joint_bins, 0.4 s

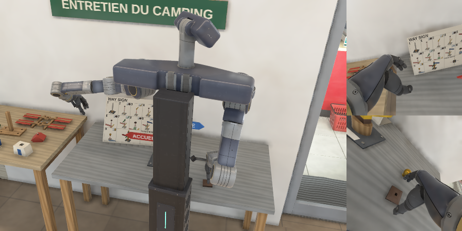R joints 2 -34 -18 96 -21 -26 13, 272 -91 805, 2 -1 -100, 98 21 2, 94, tips 15 -8 124, 23 101 126, 7 101 125, -10 40 66, -21 39 60. L joints 60 71 81 39 -30 -95 -72, 314 683 1039, 15 -40 -91, -94 -35 0, 56, tips 15 -12 125, 24 -82 125, 6 -83 125, -10 -40 66, -21 -40 59. Torso joints 744. Base. Camera -1131 -315 1938, 84 26 -48, 31 -95 3

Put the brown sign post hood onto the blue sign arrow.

131 133 129 111 126 140 130 229 128 133 128 128 125 128 128 123 128 128 128 128 128 128 128 128 128 128 128 128 128 128 149 128 128 128 128 128 128 128 128 128 128 128 128 128 128 128 128 128 128 128
